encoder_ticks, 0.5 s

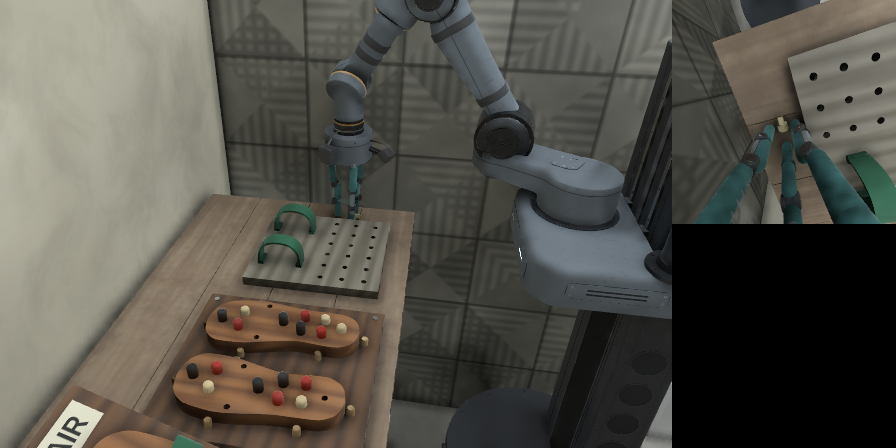R joints 32 -23 26 122 -10 37 -43, 499 -131 5, 0 0 -100, -43 90 0, 30. Torso joints 694. Camera 340 926 648, 15 -83 -54, -98 -17 0
2410,1783,2345,3437,1933,2470,1560,30,694

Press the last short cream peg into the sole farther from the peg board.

2410,1783,2345,3437,1932,2471,1560,15,694
